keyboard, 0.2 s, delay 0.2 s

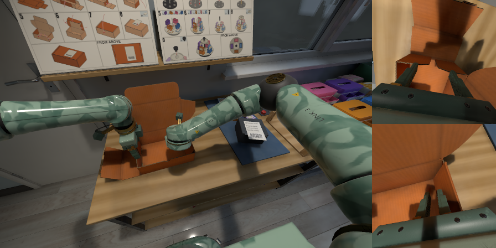R -27 478 361, -3 82 57, 97 -12 22, 18. L -205 439 291, 0 100 1, -27 -2 96, 75. Base. Head -14 46. Camera 529, 0 72 70, 100 0 0

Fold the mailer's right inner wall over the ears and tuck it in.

R> d5 f5 w1 x17
